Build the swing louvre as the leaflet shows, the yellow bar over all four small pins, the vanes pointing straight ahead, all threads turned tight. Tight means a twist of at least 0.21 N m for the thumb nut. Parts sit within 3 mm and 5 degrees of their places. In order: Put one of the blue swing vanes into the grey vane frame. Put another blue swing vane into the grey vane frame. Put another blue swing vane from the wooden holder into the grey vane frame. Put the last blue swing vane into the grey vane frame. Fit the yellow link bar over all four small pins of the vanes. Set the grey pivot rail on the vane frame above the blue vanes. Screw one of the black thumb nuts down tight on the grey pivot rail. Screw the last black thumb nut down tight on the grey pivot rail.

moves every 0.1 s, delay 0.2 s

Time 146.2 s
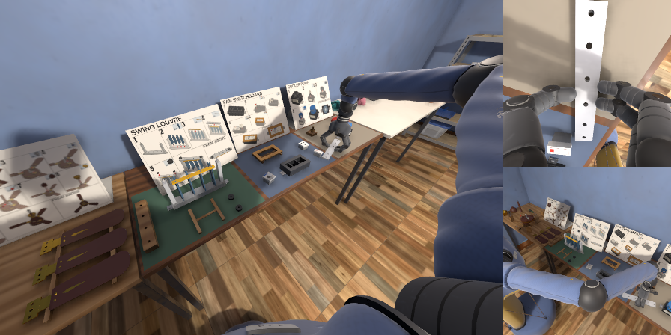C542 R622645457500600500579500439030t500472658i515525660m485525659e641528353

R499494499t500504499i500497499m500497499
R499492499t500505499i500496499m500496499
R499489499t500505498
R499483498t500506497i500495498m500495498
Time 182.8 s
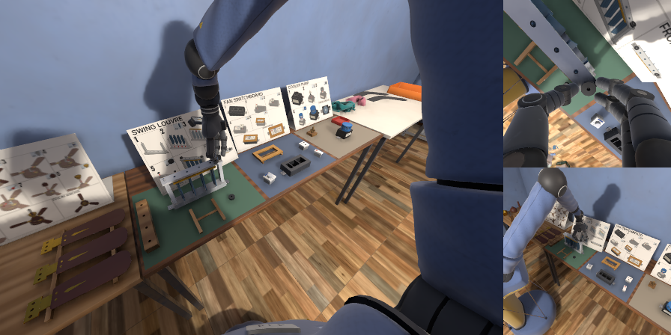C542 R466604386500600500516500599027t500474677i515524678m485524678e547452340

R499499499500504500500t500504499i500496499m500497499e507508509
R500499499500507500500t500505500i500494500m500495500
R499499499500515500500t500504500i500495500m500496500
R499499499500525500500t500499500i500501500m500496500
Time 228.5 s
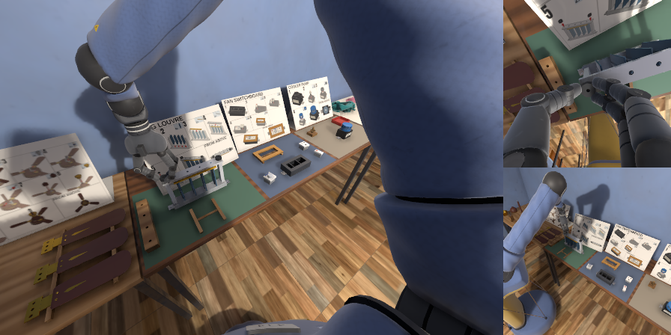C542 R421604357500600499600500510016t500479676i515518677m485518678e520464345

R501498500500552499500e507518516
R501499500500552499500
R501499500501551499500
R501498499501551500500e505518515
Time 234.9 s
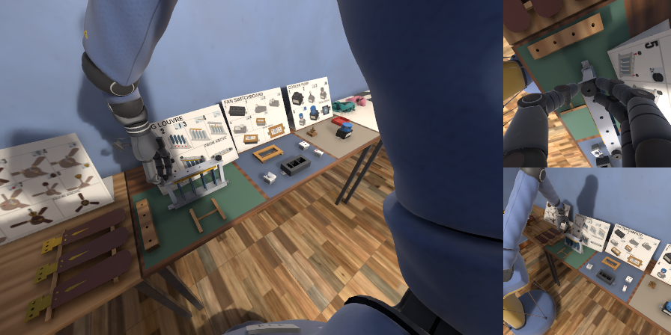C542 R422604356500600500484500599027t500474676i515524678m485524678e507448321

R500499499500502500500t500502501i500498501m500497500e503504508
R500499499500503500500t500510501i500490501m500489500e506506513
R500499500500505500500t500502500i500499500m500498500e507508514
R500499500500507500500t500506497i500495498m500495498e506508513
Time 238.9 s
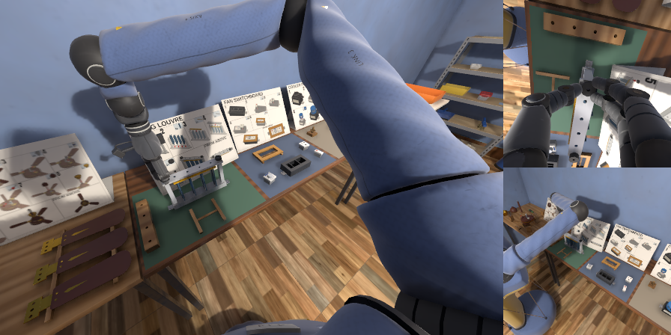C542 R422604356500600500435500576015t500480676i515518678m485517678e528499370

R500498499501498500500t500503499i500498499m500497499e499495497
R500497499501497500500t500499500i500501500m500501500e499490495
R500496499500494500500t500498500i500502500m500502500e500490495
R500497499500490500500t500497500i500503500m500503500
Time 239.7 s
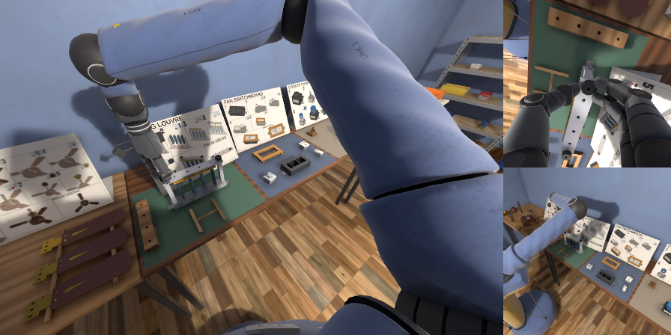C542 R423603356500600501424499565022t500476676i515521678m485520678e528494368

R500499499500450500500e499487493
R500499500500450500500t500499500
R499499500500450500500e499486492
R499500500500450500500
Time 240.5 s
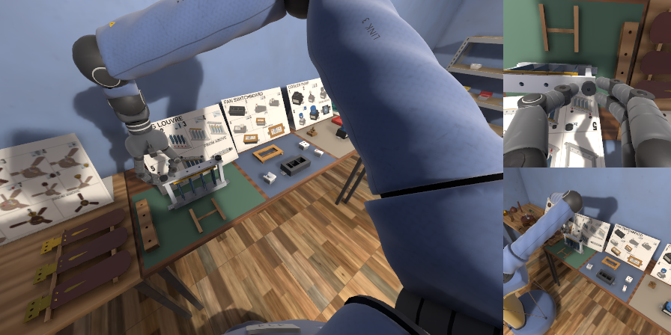C542 R423603357500600500421500438028t500474677i515524678m485524678e527483362

R498498499500450501500e496485488
R498499499500450501500
R499499499500450500500
R499499499500450500500e492484486
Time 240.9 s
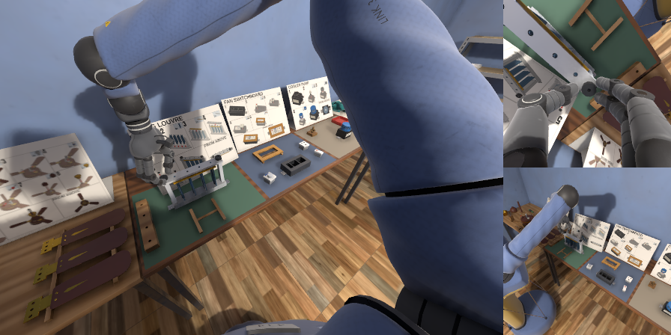C542 R422603357500600499484499401028t500474677i515524678m485524678e526476357

R498499499500449500500
R498499498500448501500
R498499498500448501500e492484484
R499499499500448500500
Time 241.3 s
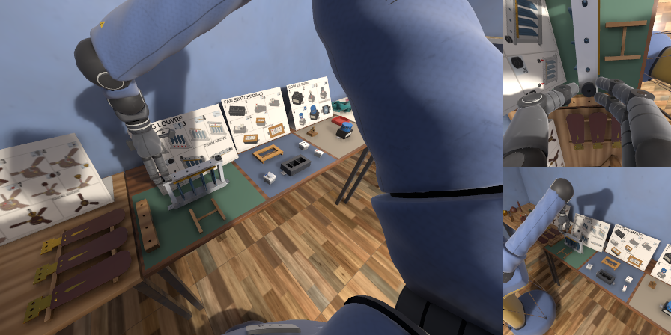C542 R422603357500600499555499416028t500474677i515524678m485524678e522469350

R499498498500447500500
R499499497500446500500e490485482
R500499498500447501500
R500499498500448501500e489486480
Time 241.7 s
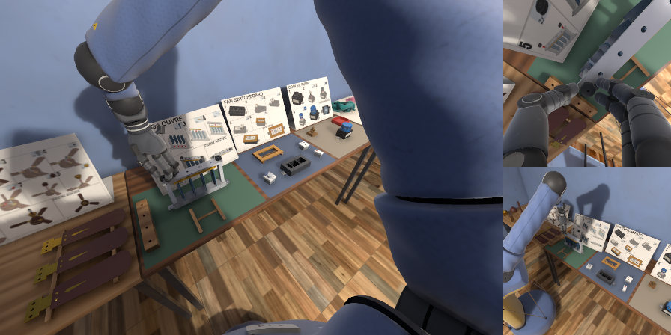C542 R422603357501600500598499479028t500474677i515524678m485524678e518462343

R500499498500447500500
R499499498500447500500
R500499498500447500500e488488480
R501500499499447500500
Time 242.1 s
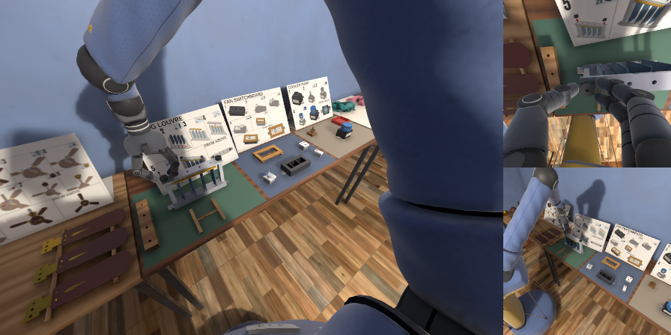C542 R422603357501600500584499554028t500474677i515524678m485524678e514454333

R501500498499447500500e487490479
R501500498500447501500
R501500498500453501500
R500499499500472500500
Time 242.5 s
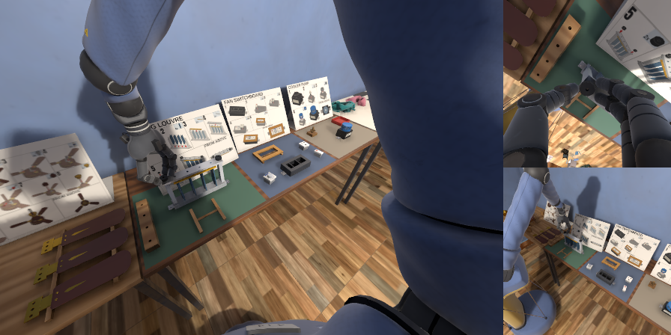C542 R422603357501600500522500598028t500474677i515524678m485524678e509449324

R500499500500490500500
hold
hold
R499499498500502500500t500505500i500495500m500495500
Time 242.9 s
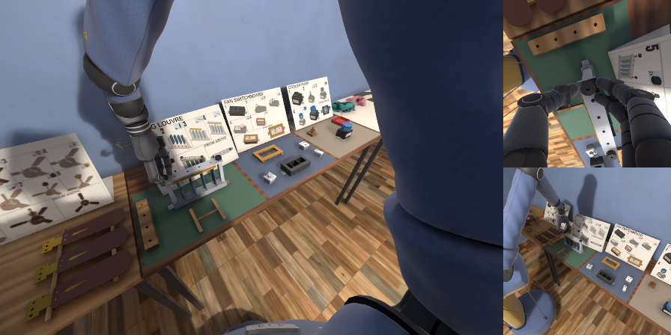C542 R422604357500600501477499597028t500474677i515524678m485524678e506447319

R499499498500504500500t500508500i500493500m500493500e502504509
R499499499500505500500t500503499i500498499m500497499e503505510
R499499499500507500500t500505498i500497499m500496499
R499499499500515500500t500508496i500495498m500495498
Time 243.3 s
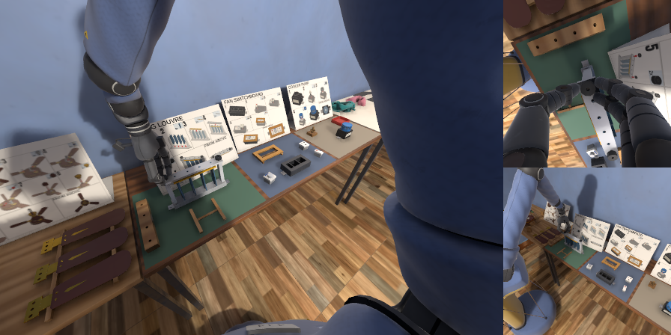C542 R422604356500600500479500598021t500477677i515521678m485521678e506447320

R499499499500525500500
R498499500500538500500t500509497i500494498m500495498
R498498500500548499500
R498498500500553499500
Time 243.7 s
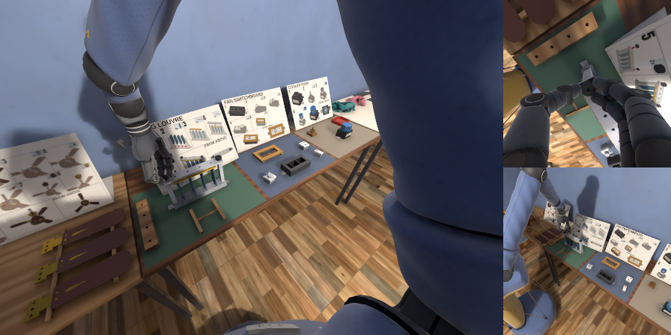C542 R422604356500600500501500600016t500479676i515519677m485518677e509449324

R498499501501554500500m500496499e510515522
R499498501501554500500
R499498501501553499500
R499499501500554499500
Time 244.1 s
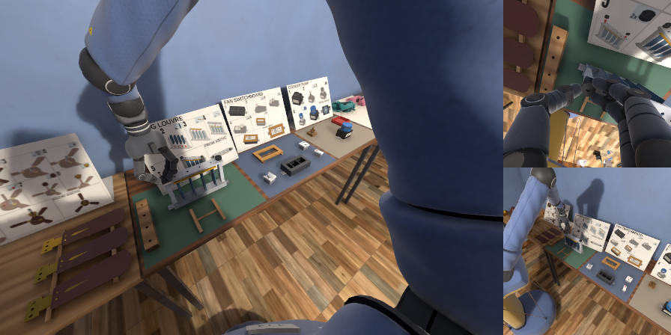C542 R421604356500600499568500573016t500479676i515518677m485517677e514454333

R499499501500554500500e509517521
R500498501501554500500
R501498501501554499500
R501499501500553499500
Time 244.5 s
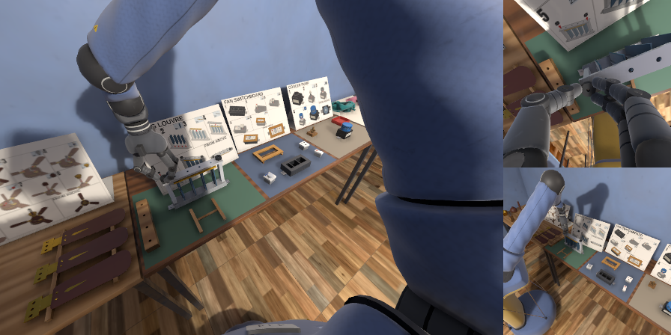C542 R421604357500600499600500504015t500480676i515518677m485518677e519461343

R501499501500552499500e507519518
R501498500500552499500i500495499m500494498
R501499499501551499500
R501499499501551499500e505517515
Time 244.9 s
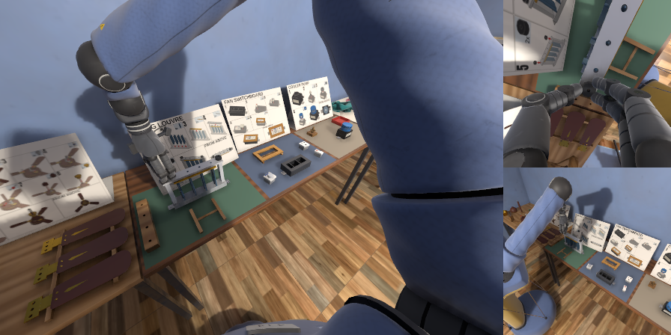C542 R422604357500600499574500432015t500480676i515518677m485519678e523469350

R501498499500551500500
R501499499500551500500e505517514
R501499499500551499500
R501498498500551499500m500492497
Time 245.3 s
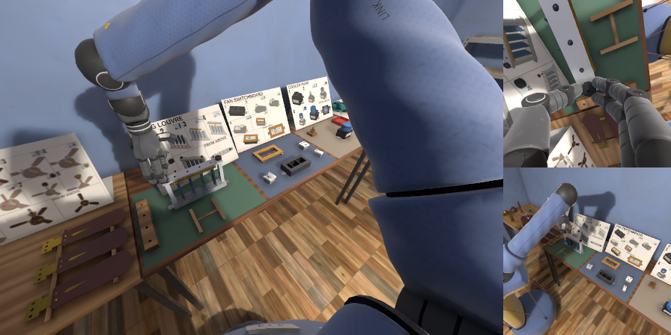C542 R422604357499600499507499400015t500480676i515518677m485519678e526476357

R500499498500551499500e503518511
R500499498500551500500
R500498498500551500500e502516510
R500499498500551499500
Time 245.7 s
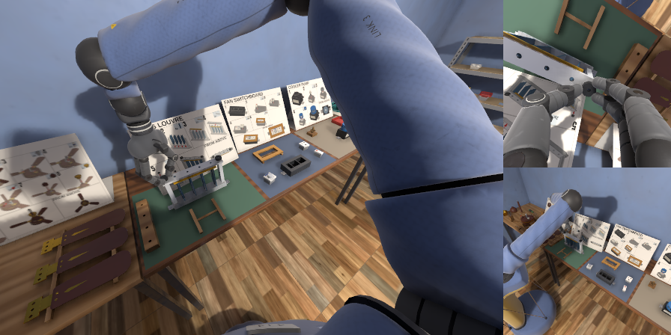C542 R422604357499600500438499422015t500481675i515518678m485519677e528483362

R499498498500551499500
R499498498500551499500e500516508
R499498498501550500500
R499498498501549500500e499513506
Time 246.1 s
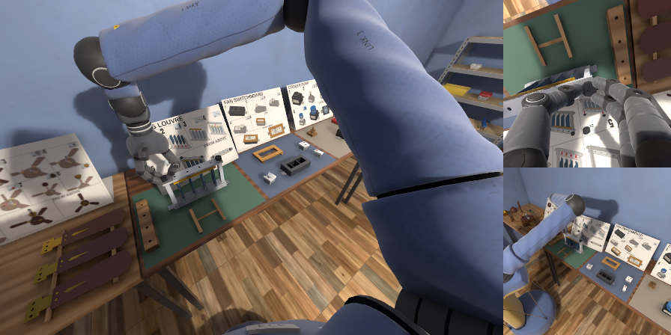C542 R423604357500600500401499485015t500481675i515518678m485519677e528490366

R498498498500549500500
R498498499500547500500
R499499499500530500500
R499498499500512499500
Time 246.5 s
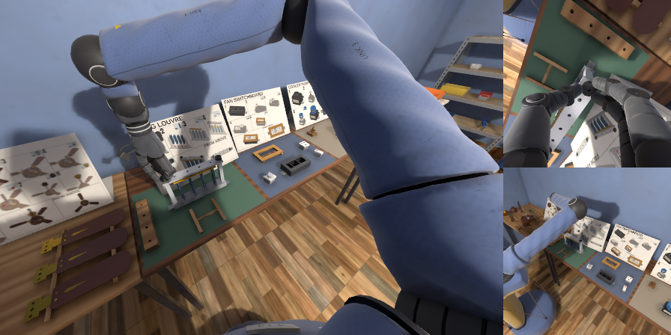C542 R423604356500600500417499555015t500480675i515518678m485518677e528496369

Re498496498
hold
hold
R500498499501498500500t500506498m500495498e501496498
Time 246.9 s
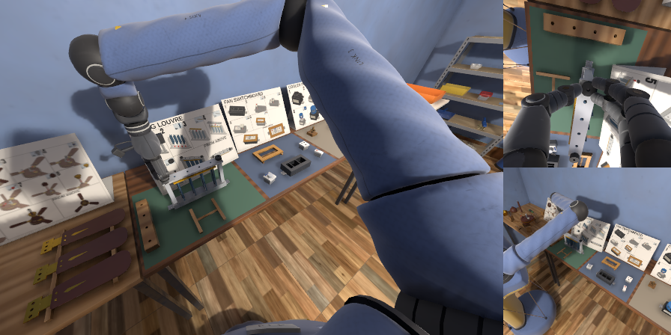C542 R422604356500600500435500576015t500480676i515517677m485517677e528498370

R500497499501497500500t500502499i500498499m500498499e501491496
R500496499500493500500t500499500i500501500m500501500e500491496
R500496499500488500500t500498500i500502500m500502500e502494498
R500497499500479500500t500497500i500503500m500503500e501494497
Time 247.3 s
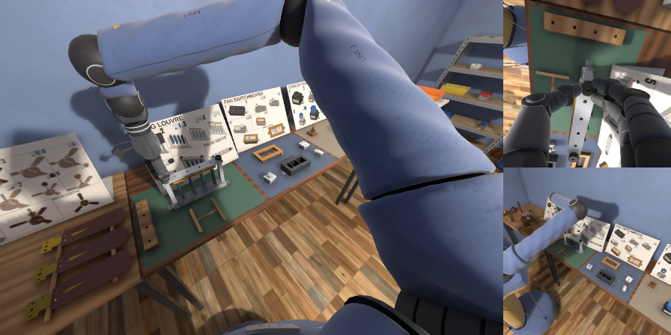C542 R422603356500600501434500575015t500480676i515518678m485518677e528495369

R500499499500470500500t500497500m500503500
R500499499500461500500t500499500i500502500m500503500
R499499499500455500500e500488494
R499499499500452500500m500501500
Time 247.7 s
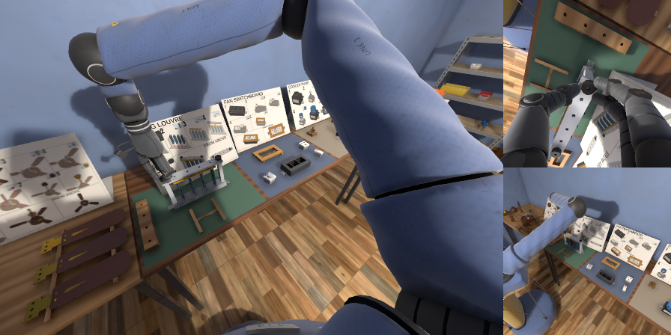C542 R423603356500600500415500552021t500477676i515521678m485520677e528492367

R499499500500451500500t500499500i500501500m500501500e499485492
R500499500500451500500i500502500m500502500
R500499501500450500500t500498501m500502501
R499499500500450500500e498486491
